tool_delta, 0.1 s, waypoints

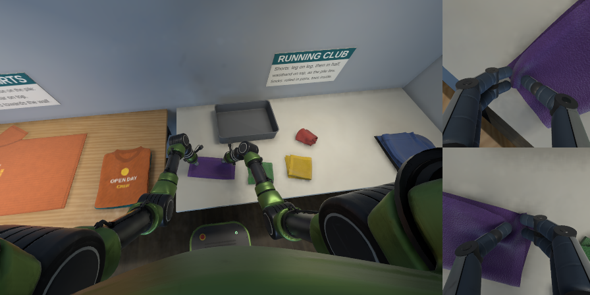R 54 937 431, -3 96 29, 97 -4 25, 12, tips 0 -15 145, 12 14 146, -12 14 147. L -168 937 443, -4 94 34, 60 29 -75, 13, tips 0 15 145, 12 -14 146, -12 -14 146. Base. Camera 1774, 0 88 48, 100 0 0

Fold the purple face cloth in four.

R501501500500500499512t500494500i500506501m500505500 L501499501500500500510t500506500i500495500m500494500 B500500500
